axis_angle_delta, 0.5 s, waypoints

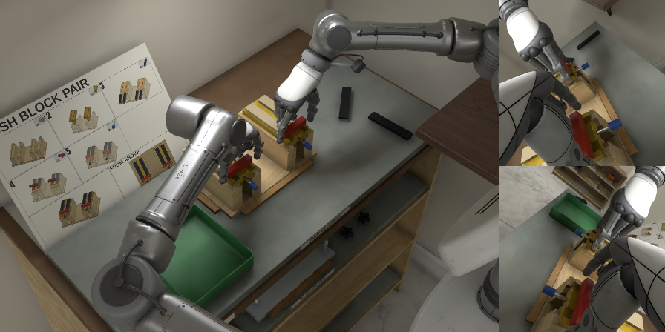R 638 -247 138, 0 0 -100, 7 100 0, 56, tips 11 1 134, 16 101 135, 6 47 80, -10 43 71. L 641 -77 138, 0 0 -100, -3 100 0, 56, tips 11 -2 134, 16 -100 136, 6 -47 81, -10 -43 71. Base. Camera -17 533 1127, 48 -47 -74, -70 -71 -1

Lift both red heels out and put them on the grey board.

right position: 0.7 0.0 0.0; rotation: -0.51 -0.83 -0.21 0.2; gripper: 5.6; thumb: 0.0 0.1 0.0; index: 0.0 0.0 0.0; middle: 0.0 0.0 0.0; ring: 0.0 0.0 0.0
left position: 0.7 0.0 0.0; rotation: 0.00 -0.91 0.42 0.1; gripper: 5.6; thumb: 0.0 0.0 0.0; index: 0.0 0.1 0.0; middle: 0.0 0.0 0.0; ring: 0.0 0.0 0.0
base: 0.0 0.0 0.0
